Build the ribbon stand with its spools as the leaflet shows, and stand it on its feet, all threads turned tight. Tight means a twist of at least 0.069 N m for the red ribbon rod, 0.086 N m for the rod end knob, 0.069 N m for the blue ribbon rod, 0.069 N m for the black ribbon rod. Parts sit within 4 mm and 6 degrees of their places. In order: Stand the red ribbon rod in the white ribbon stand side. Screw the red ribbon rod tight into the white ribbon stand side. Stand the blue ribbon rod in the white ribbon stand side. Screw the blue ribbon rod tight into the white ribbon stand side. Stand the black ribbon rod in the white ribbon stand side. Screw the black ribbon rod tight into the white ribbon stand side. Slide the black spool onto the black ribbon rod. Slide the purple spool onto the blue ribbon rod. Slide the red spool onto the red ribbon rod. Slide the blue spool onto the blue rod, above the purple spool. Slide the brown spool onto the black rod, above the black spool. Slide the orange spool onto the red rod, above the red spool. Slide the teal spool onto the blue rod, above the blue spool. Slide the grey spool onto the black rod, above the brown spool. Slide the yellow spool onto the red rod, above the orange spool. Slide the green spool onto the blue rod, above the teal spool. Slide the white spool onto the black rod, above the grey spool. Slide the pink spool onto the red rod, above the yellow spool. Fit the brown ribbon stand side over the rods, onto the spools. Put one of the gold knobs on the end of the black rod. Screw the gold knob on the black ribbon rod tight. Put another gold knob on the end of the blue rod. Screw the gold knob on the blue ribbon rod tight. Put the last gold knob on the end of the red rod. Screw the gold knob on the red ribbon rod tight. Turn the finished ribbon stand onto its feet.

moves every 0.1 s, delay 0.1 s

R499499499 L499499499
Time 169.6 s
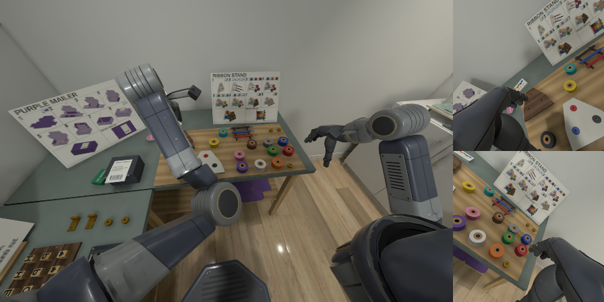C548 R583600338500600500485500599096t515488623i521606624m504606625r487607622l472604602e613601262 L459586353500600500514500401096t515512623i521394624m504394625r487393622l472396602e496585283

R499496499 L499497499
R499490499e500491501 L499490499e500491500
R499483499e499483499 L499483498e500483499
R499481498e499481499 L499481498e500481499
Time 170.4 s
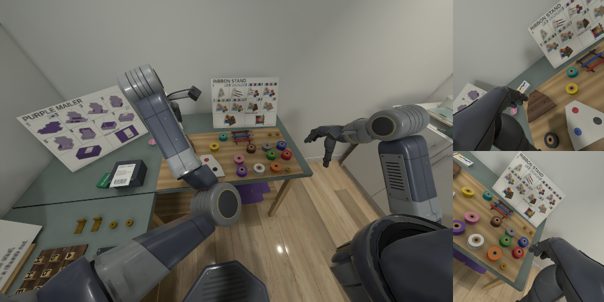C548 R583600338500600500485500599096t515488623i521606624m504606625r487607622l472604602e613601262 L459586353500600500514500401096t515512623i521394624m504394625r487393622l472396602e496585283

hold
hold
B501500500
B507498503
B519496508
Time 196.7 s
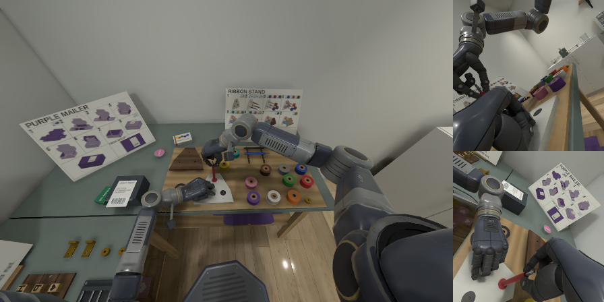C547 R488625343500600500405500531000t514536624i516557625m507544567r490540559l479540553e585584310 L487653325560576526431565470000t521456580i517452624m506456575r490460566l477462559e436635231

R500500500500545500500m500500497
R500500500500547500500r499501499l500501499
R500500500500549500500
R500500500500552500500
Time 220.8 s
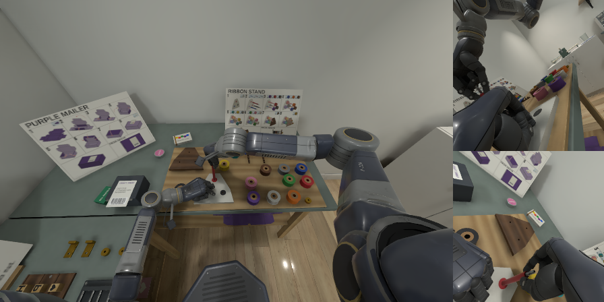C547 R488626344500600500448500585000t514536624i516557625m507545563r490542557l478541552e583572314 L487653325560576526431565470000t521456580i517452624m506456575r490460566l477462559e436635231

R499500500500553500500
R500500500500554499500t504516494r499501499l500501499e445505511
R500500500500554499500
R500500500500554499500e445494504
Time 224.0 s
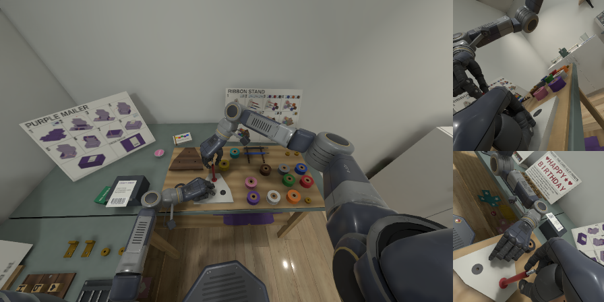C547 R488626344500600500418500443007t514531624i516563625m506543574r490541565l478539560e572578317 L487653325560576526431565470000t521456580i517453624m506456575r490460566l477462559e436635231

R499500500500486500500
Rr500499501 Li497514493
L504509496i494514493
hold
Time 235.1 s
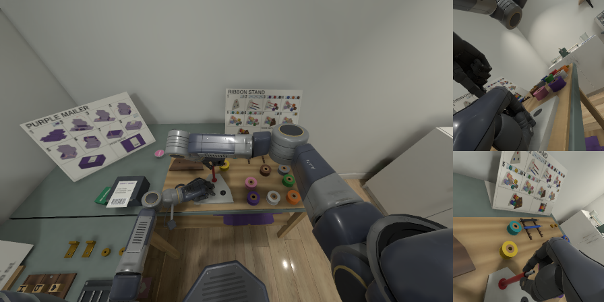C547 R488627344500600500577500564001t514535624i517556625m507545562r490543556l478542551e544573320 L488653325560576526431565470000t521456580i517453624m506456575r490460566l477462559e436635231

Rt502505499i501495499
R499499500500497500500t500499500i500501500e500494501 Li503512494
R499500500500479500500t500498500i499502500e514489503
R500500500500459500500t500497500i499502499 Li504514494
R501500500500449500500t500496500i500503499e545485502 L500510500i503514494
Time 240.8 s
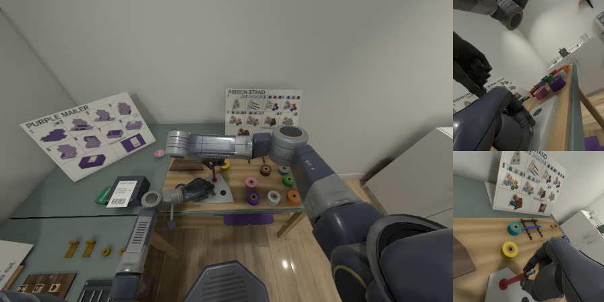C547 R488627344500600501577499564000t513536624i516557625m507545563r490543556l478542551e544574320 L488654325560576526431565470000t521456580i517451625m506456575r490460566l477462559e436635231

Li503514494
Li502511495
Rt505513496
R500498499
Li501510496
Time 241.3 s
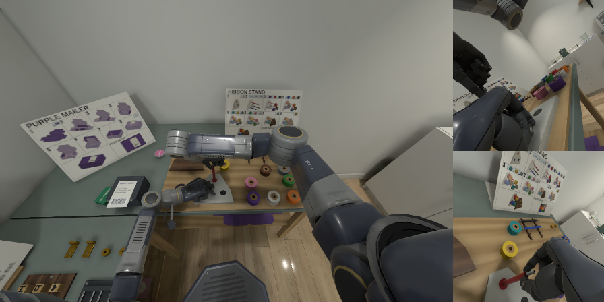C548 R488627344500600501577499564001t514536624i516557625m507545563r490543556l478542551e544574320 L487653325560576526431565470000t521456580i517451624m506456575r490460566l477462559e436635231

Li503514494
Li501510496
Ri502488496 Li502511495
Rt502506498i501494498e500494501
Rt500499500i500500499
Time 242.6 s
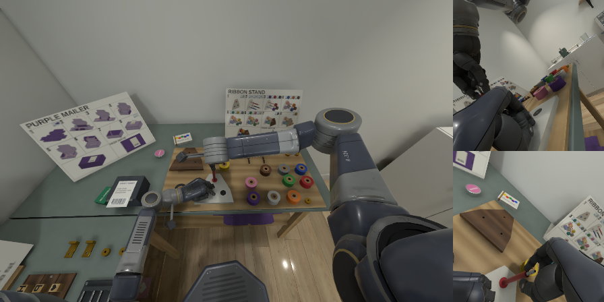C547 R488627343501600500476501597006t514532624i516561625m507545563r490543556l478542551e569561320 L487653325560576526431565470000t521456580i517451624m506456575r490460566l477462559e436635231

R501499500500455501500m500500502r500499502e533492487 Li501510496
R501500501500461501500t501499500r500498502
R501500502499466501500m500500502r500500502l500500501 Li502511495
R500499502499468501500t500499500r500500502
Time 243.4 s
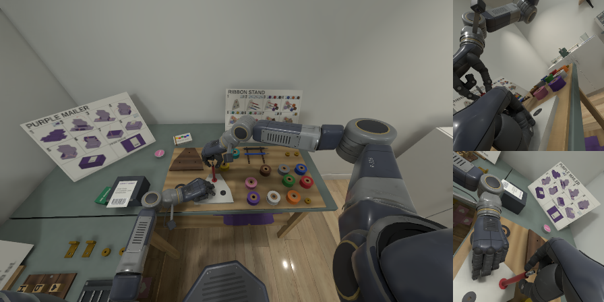C547 R488626344500600500402500519007t514531624i515562625m507544568r490541561l478540555e586564313 L487654325560576526431565470000t521456580i517451625m506456575r490460566l477462559e436635231

Rr500501503l500500503 Li502511495
R500500500m500499504r500500502l500500502
Rm500500502
Rr500499501l501500501 Li501510496
hold
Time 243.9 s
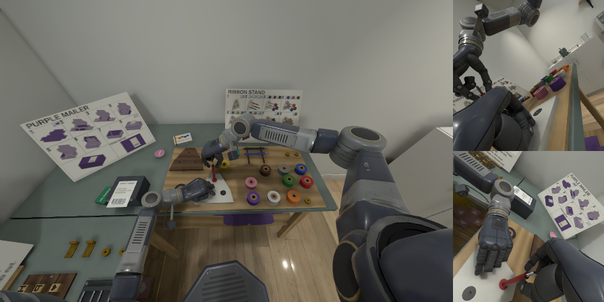C547 R488626343500600500400500510008t515530624i515563625m506544574r490540566l479540558e585570313 L487654325560576526431565470000t521456580i517451625m506456575r490460566l477462559e436635231

R501501501 Li503514494
Rl500499501 Li502511495
Rt500500501
hold
Li501510496
Rt500502500i500499500
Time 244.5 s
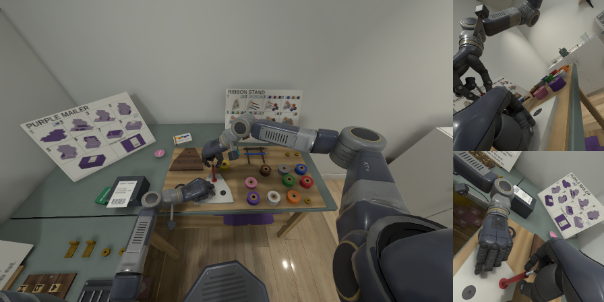C547 R488627344500600500400500510008t515530625i515563625m506544574r490540566l479539559e585570313 L487654325560576526431565470000t521456580i517451624m506456575r490460566l477462559e436635231

Rt500506500i500496500 Li503514494
R500500500500501500500 Li502511495
Rt500506500i501495500
R500500500500501500500t500501499i501495500 Li502511495
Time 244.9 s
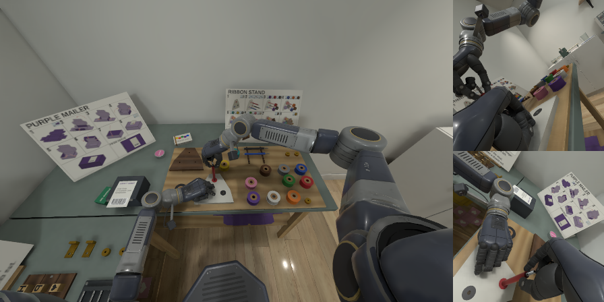C547 R488627344500600500401500511002t515535625i516560625m506544574r490540566l479539559e585570313 L487654325560576526431565470000t521456580i517451624m506456575r490460566l477462559e436635231

Rt500503499i500498499 Li501510496
R500500500500501500500t501509497i501493497m500500499r500500499l500501499
Rt501515495i501489495m500500497r500500497l501500497 Li503514494
R500500500500501500500t501517494i502486495l501501497 Li502511495
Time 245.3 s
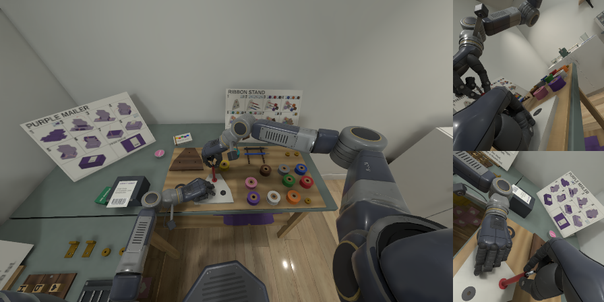C547 R488627344500600500401500512001t515535625i516558625m506544574r490540565l478539559e585570313 L487654325560576526431565470000t521456580i517451625m506456575r490460566l477462559e436635231

R500500500500511500500m500500497r500500497
R500500500500525500500m500500497r500500497l501501498 Li502511495
R500500499500533500500t502515495m500500497l500500498e504491499 Li501510496
R499500499500535500500m500500497r500500497l500500498e499514499 Li503514494
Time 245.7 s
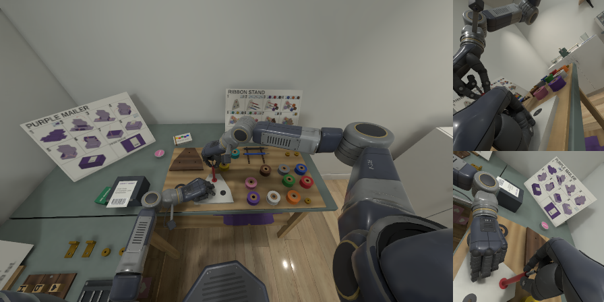C547 R488627344500600500407500536000t513536624i516558625m506544570r490540561l479540555e586567313 L487654325560576526431565470000t521456580i517451624m506456575r490460566l477462559e436635231

R500500501500537500500t505512496i502490496m500500497r500500497l500500498e493532499 Li501510496
R500500501500541500500t506509498i501494498m500500497l500501498 Li502511495
R500500501500544500500t507511497i501492497m500500497r500501498l500501498 Li502511495
R500500501501533500500t507511497m500500497l500501498
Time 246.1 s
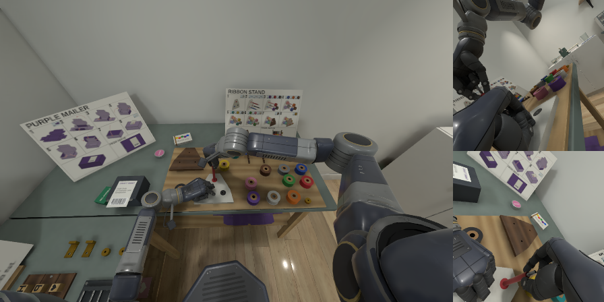C547 R488627343500600499442501582000t513536624i516557625m506544566r490540558l479540553e583575313 L487653325560576526431565470000t521456580i517451625m506456575r490460566l477462559e436635231

Rt503506498i500496499 Li501510496
R502500502500503499500t499506498i500495499r499501499 Li503515494
Ri501494498
R501500500500500500500t497508497i501492497m500501499r499501499 L501510500
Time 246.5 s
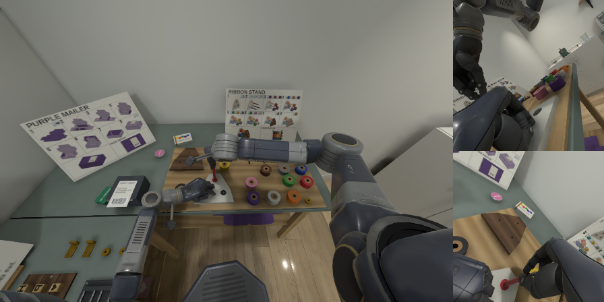C547 R488627343500600500460500592000t519539624i516556625m506544564r490541557l478541551e578577316 L488654325560576526431565470000t521456580i517450625m506456575r490460566l477462559e436635231

Rr500501499l500501500 Li503514494
Ri501492497 Li503515493
Rr500502499
hold
R503500501t499504499i501496499r500501500 Li502513494
Rt500499500i500500501r500499500
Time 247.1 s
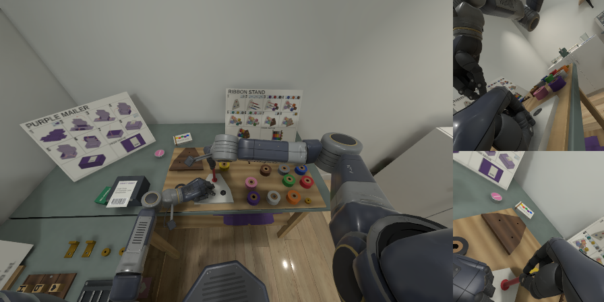C547 R487627343500600500461500592000t518540623i516555624m506545563r490543556l478542551e577577316 L487653325560576526431566470000t521456580i517451625m506456575r490460566l477462559e436635231

R504500502500501499500t500498500i500502500
R504500501500500499500t499498500i499503500r500499500 Li495513494
R503500501498497503500t498497500i499504499 Li494514494
R504500501495494508500t497495500i499505500m500500502r500499502l500499501
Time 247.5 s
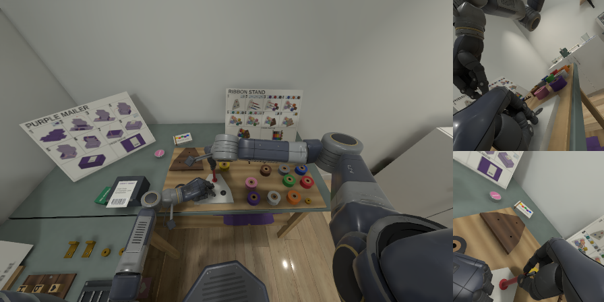C548 R488627343500600500460500592000t520537624i516559625m506545563r490542556l478542551e578577315 L487653324560575525431566469000t521456580i520451625m506456575r490460566l477462559e436635231

R505501502490489514500t496493500i499506500m500498506r500497503l501497503 L501509502i502513494
R505501504486485521500i499506500m500499504r500499506l500499503 Li503514494
R504502505483482525500i500502500m500499507l501499505 L500510501
R504503505481481526500m500500505r500500503l500499504 Li503512494
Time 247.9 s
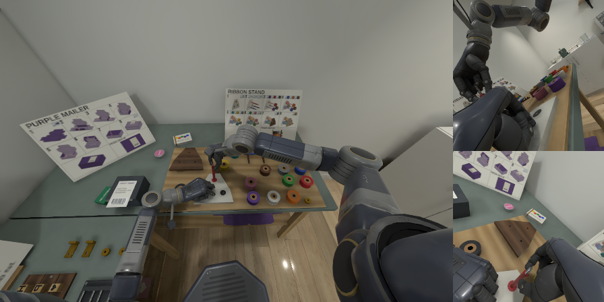C547 R489627344478596482444503583010t516530624i515565625m507544568r490540561l478540554e588583309 L488653325560576526431565470000t521456580i517453624m506456575r490460566l477462559e436635231

R502505506479482526500m500500505r500500502l501499504 L499511501
R501509507478481525500r500500502
R499512505480482521500m500500502r500500502 L499511501i502511495
R499514503483486515500r500500502l500500501 Li503513494
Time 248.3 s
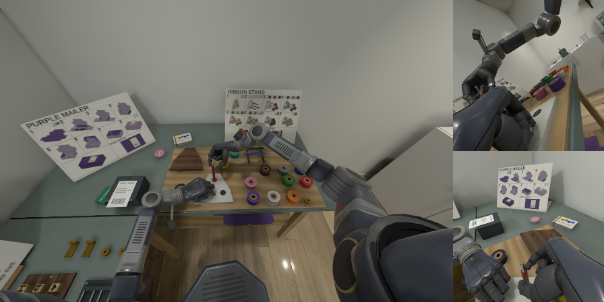C547 R489629345457571445422502563010t515529624i515565625m507544573r490540564l479539559e587597302 L488653325560576526431565470000t521456580i517453624m506456575r490460566l477462559e436635231

R500512501489494509500r500500502 Li502510495
R501506500495504504500
R501501500499507501500
R501500500500504500500 Li500509496
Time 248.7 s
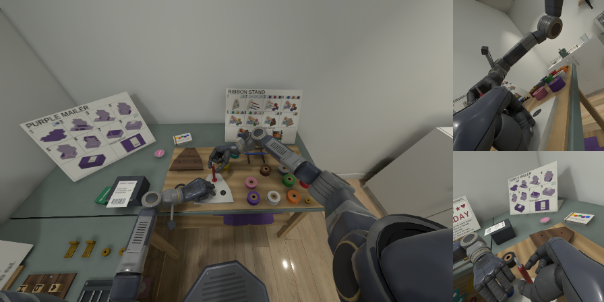C547 R489633345452557433419500558010t515529624i515565625m507543574r490540566l479539559e580603302 L488653324560576526431566470000t521456580i517452624m506456575r490460566l477462559e436635231

Li503514494
Li500509497
Li503514494
Li502511495
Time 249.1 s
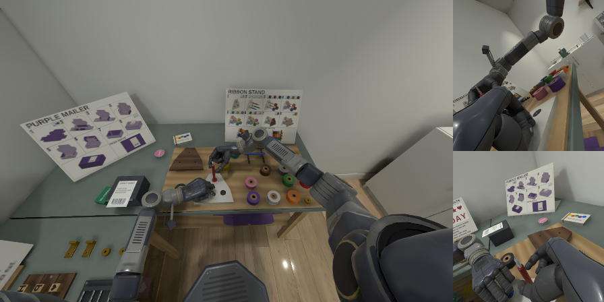C547 R489633345450557435421500561010t515529624i515565625m507543574r490540566l479539559e581604301 L488653325560576526431566470000t521456580i517452625m506456575r490460566l477462559e436635231

R500500500500501500500t500503501i500498501 Li503513494
R500500500500503500500i500497501 Li502512495
R500500499500504500500t500504500i500496500 Li502511495
R500500499500503500500t500506500i501494500 Li502512495
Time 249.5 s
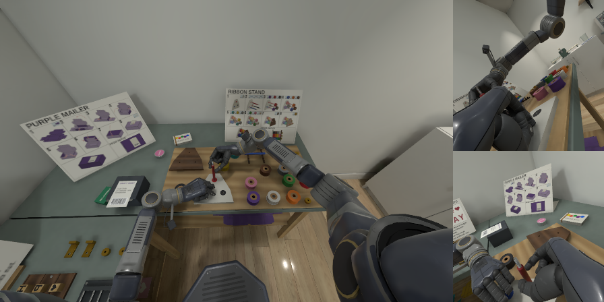C547 R489633345449557436422500563008t515531625i515564626m507544574r490540566l479539559e582604300 L488653325560576526431566470000t521456580i517452624m506456575r490460566l477462559e436635231

Ri501494500 Li503513494
R500500500500501500500t500505500i501495500 Li502512494
Rt500507497i501492497 Li503513494
Rt502524490i504476489m500500497r500500497l500500498 Li502512495
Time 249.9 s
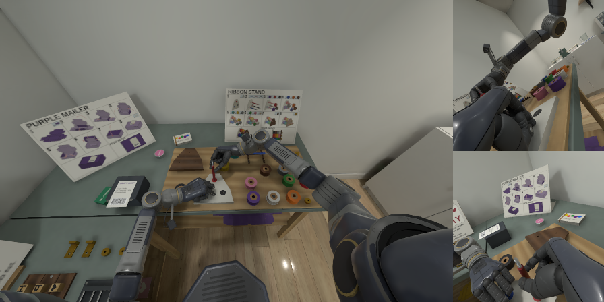C547 R489632345447557438424500565001t515535625i516559626m507544574r490540566l479539559e583605299 L488653325560576526431565470000t521456580i518452624m506456575r490460566l477462559e436635231

R499500500500501500500t505538479i507464478l501500497 Li500514494
R500500500t506541476i509461475m500500497r500500497 Li502512495
Rt506541476m500500497r500500497l501501497 L500510501i503514494
Rm500500497r500500497
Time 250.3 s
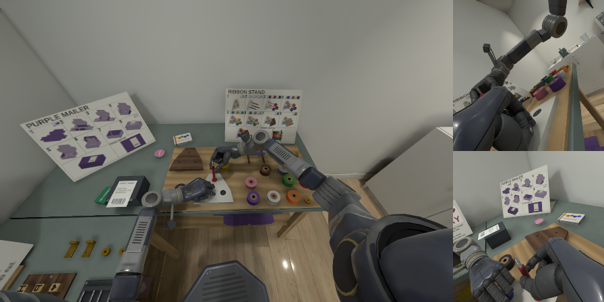C547 R489633345446557438425500566000t515537624i516557625m507544571r490540563l479539557e583606298 L488653325560576526431565470000t521456580i517452624m506456575r490460566l477462559e436635231

Ri509461475m500500497r500500497l500500498 Li503513494
R500500501500501500500m500500497r500500497l500500498
R500500501500502499500
R501500500500506499500m500500497r500501497l500501498
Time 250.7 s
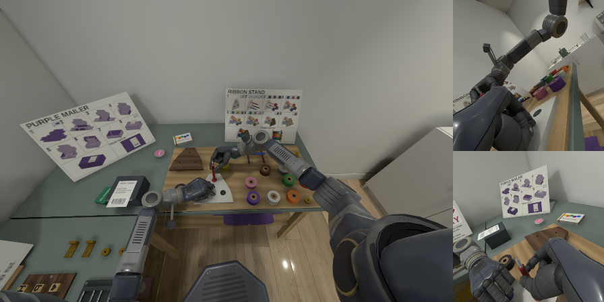C547 R489633345446557439425500566000t515538624i516557625m507544567r490540559l479540554e583606298 L488653325560576526431565470000t521456580i517453624m506456575r490460566l477462559e436635231

R502500500501510500500e513504488
R502500500501512500500m500500497l500501498
R502500500500513500500
R501500500500513500500t507539477m500501498r499501499l500501499
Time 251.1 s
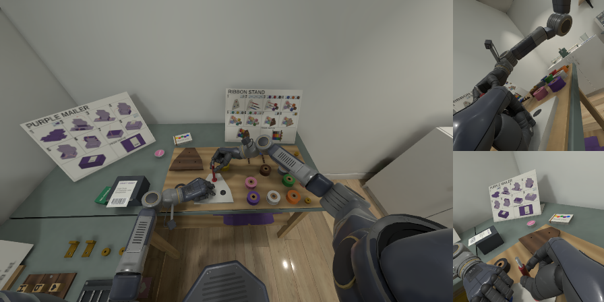C547 R489633345439558446434500575000t514538624i516557625m507544565r490541557l479541552e588607294 L488653325560576526431565470000t521456580i517452624m506456575r490460566l477462559e436635231

R501500500500513500500
R502501500500513500500
R502501500500513500500r500502499
R501501500500513500500e510501488
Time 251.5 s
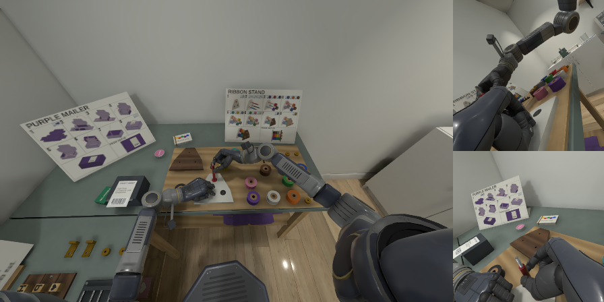C547 R489633344429558460451500587000t514539623i516558625m507545563r490542556l478542551e592610287 L488653325560576526431565470000t521456580i517452624m506456575r490460566l477462559e436635231

R501500500500512500500
R501500500500508500500
hold
Rt509537478i509459473
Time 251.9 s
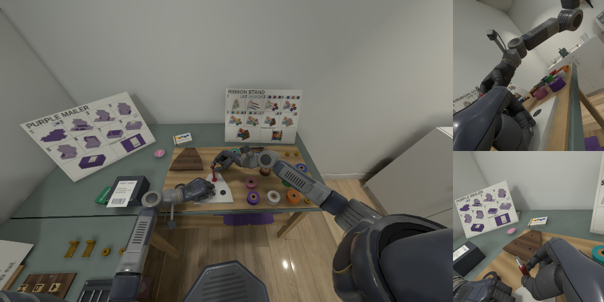C547 R489632344424558470464500593000t513539623i516558626m507545563r490543556l478542551e595611283 L488653325560576526431565470000t521456580i517452624m506456575r490460566l477462559e436635231

hold
hold
R501501501500506500500
R502501501500511500500
R502501500501513500500
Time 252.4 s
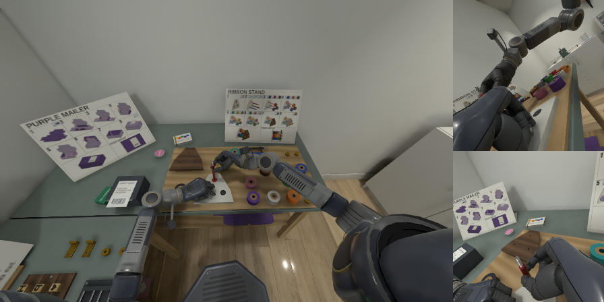C547 R489633344422557474469501595000t514539623i516558626m507545563r490543556l478542551e596611281 L488653325560576526431565470000t521456580i517452624m506456575r490460566l477462559e436635231

R502501500501513500500
R502501500500514500500 Li503513494
R502500501500513500500t510535480i509459474e487520479 L500511501
R502500502500508499500
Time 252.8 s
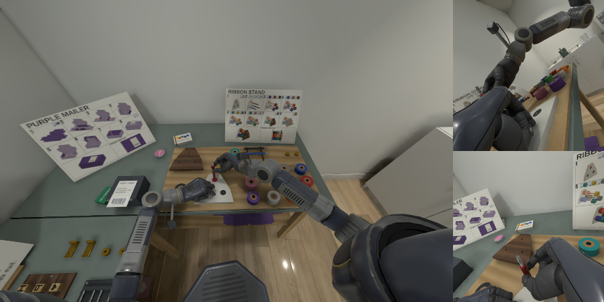C547 R489633343419557490487500599000t512541622i516559626m507545563r490543556l478542551e594617274 L488653325560576526431565470000t521456580i517452624m506456575r490460566l477462559e436635231

Li502512494
R502501503500502500500 Li502512495
Li502512495
Li500514494
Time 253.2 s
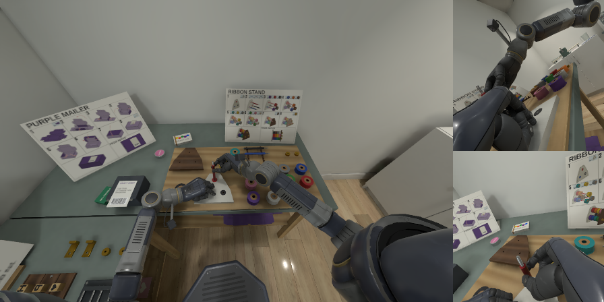C547 R489632344418557493492500600000t512540622i516559626m507545563r490543556l478542551e592620271 L488653325560575526431566470000t521456580i518451625m506456575r490460566l477462559e436635232

R500500501500500500500t512535480
hold
Li500515493
Ri510458473
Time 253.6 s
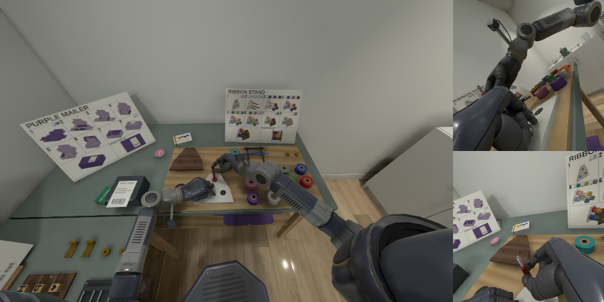C547 R489632343418557493492501600000t513540622i516559626m507545563r490543556l478542551e592620270 L487653325560576526431566469000t521456580i521451625m506456575r490460566l477462559e436635231

R500500500500500500500 L501511499
R500500500 Li504515494
hold
Li503513494
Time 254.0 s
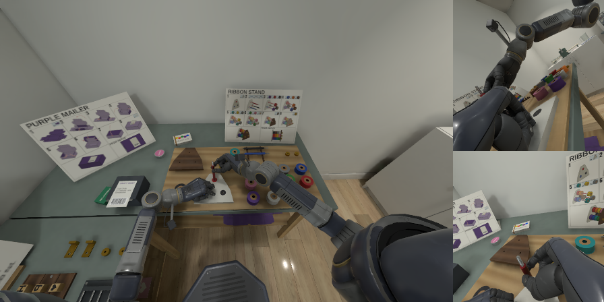C547 R489632343418557492491501600000t513541622i516559626m507545563r490543556l478542551e591620271 L487653325560576526431566470000t521456580i517452624m506456575r490460566l477462559e436635231

Rt512533482i509460476 Li502511495
R501500501t506517493i503479491 Li503513494
R502500503500502500500t500499500i500501500 L499511500500501502500
R503501503t500499500i500502500 Li499512494
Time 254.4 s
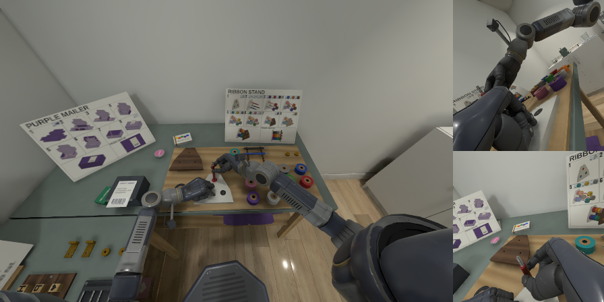C547 R489632343418557493491501600000t512540623i515559626m507545563r490543556l478542551e592620271 L487653325560576526431565470000t521456580i519453624m506456575r490460566l477462559e436635231

R502501502501501499500t500498500i500503500 L500511500499500502500i502512495
Rt500499499i500504500 Li503514494
R500500501500500500500t501493500i500506500m500499503r500498502l500499502
R500492500t502492501i500504500m500500504r500499504l500499503 L501502498i499514494
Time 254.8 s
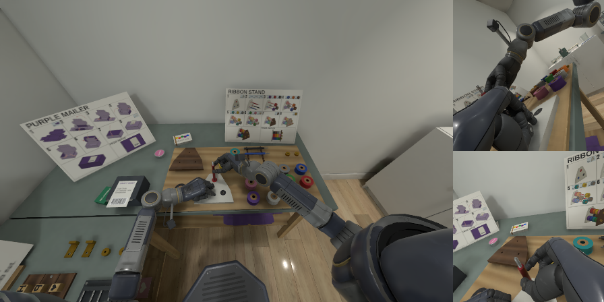C547 R490633344419558494493500600004t513535623i516563626m507545563r490543556l478542551e591620270 L487653325560576525431565470000t521456580i519452625m506456575r490460566l477462559e435635231

R500480499t502492501m499499508r500498507l501498506 L499488500500499501500i503513494
R503475502500499499500t501497501l500499504 L495482505500505500500
R511475506500500496500m499501504r500500504l500500503 L490482512500515500500i499501499e454485541
R516477510500500495500m500500502r500500502l500500502 L488484518500521500500i499496502e457478558
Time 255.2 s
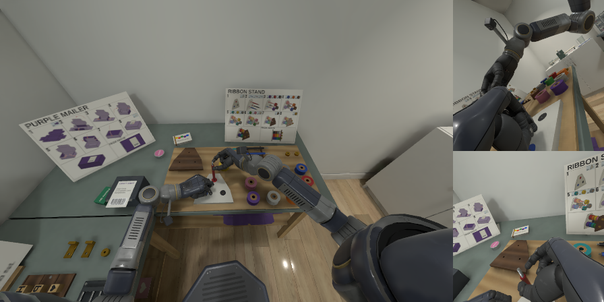C548 R491624345419559494492500600013t514527624i516567626m506544571r490541563l478540556e592618272 L486648326561577521428564474000t521456580i519463620m506456575r490460566l477462559e431634233

R522489515500500494500m500500502r500500502 L489490521500523500500i499493503e470473563
R529504520501500493500m500499503 L489499522500523500500i499494503
R533512524501501492500m500500502r500500502l501500501e514483506 L489505521501522500500i499495502
R538515527501501490500r500499501e514481507 L493512514501515500500
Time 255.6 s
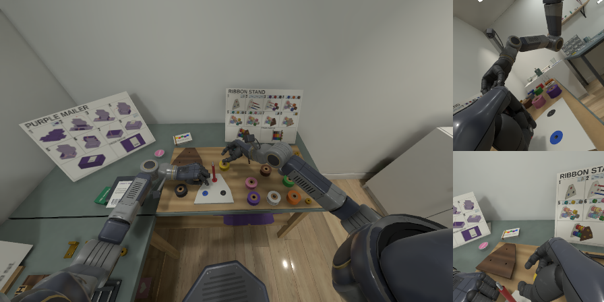C548 R502622352426567494493501600012t515528624i516567626m506543573r490541565l478540558e598611277 L481646334564577499423564500000t521456580i518455623m506456575r490460566l477462559e417622260

R542517529501501488500m500500501r500499501e512481508 L496517506500507500500i500498501
R543518530501502488500l500499501e509483508 L498513501i500498501
R543518531501502488500e506484510 L499505499500500501500
R543518532501501488500e504485511
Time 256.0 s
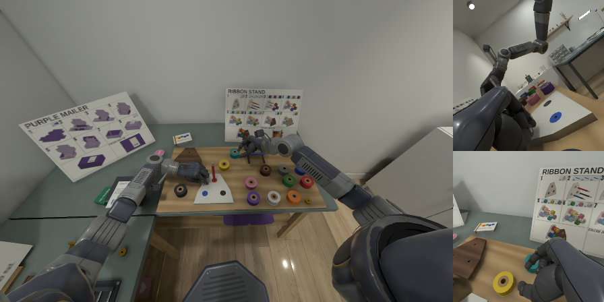C548 R521631366438579496495501600012t515528624i516567626m506543574r490540566l479539559e604603280 L480651337564576492424565509000t521456580i518453624m506456575r490460566l477462559e419615273

R543518532501501488500e501487512
R541517530501501488500e499488513
R538516527501501489500e497490513
R529512521501501492500e496493511
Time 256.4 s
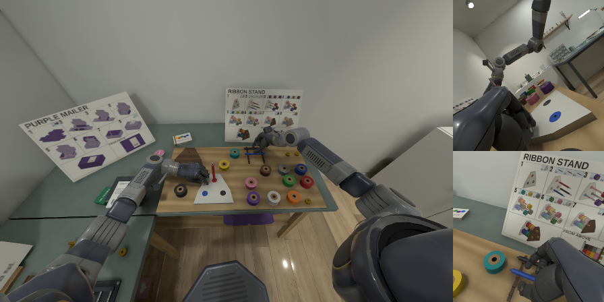C548 R540639380453588498496501600012t515528624i516567626m506543574r490540566l478539560e605597285 L480651337564577493424564509000t521456580i518453624m506456575r490460566l477462559e418615273

R519507514501501494500
R508503506
hold
hold
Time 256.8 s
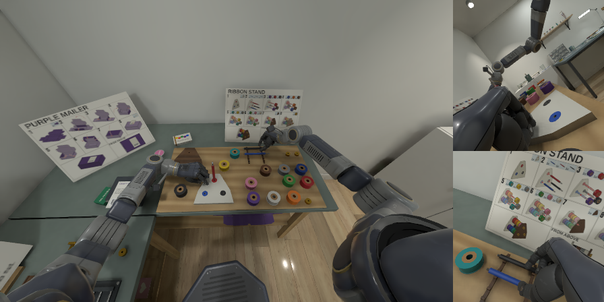C548 R548642385459591499497500600012t515528624i516567626m506543574r490540566l478539560e604595288 L480651337563577493424564509000t521456580i518453624m506456575r490460566l477462559e418615273

R500500498
hold
L499502499
R499499499 L499505499
L500506499
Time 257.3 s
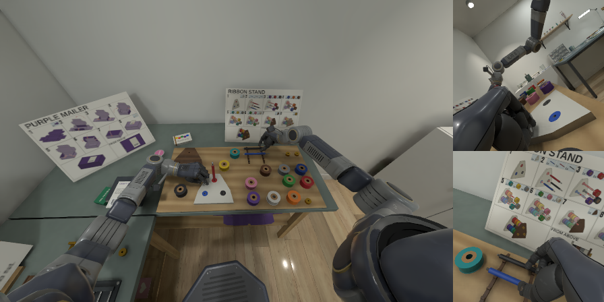C548 R548643385459591499497500600012t515528624i516567626m506543574r490540566l478539560e604595288 L479652337563577493424564509000t521456580i518453624m506456575r490460566l477462559e419615273

L500505498
L500505498
L500507499
L500508499i500501500
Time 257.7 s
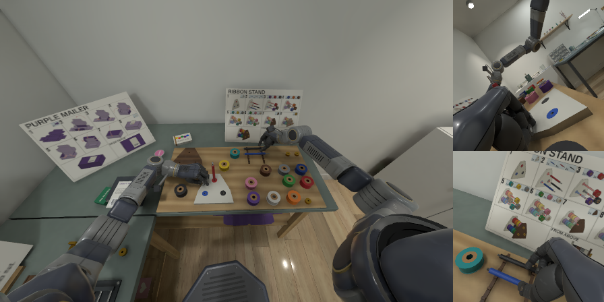C548 R548642385459591499497500600012t515528624i516567626m506543574r490540566l478539560e604595288 L479653337564577493424564509000t521456580i517451625m506456575r490460566l477462559e419615274

L501509498
Li500503499
L502509498500501501500i500504499
Li500505498
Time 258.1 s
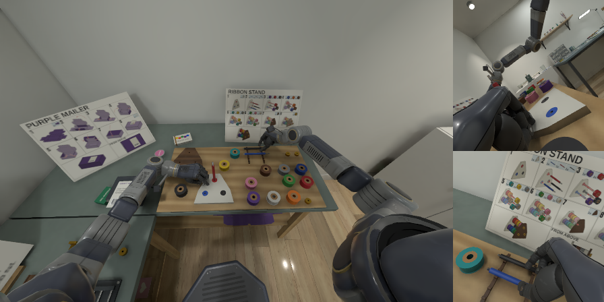C548 R548642385459591499497500600012t515528624i516567626m506543574r490540566l478539560e604595289 L479654338564576493424565509000t521456580i517449625m506456575r490460566l477462559e420615275

hold
R500502500
R500512500 L502510499i501509497
R500522500 Li501510497
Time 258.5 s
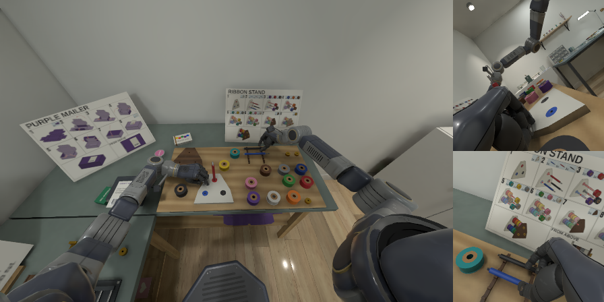C548 R548643386459591499497500600012t515528624i516567626m506543574r490540566l478539560e603595289 L479654338565576493425565510000t521456580i517449625m506456575r490460566l477462559e420615275

R500525500
R500522501 Li501508497
R500513501
Re501499500
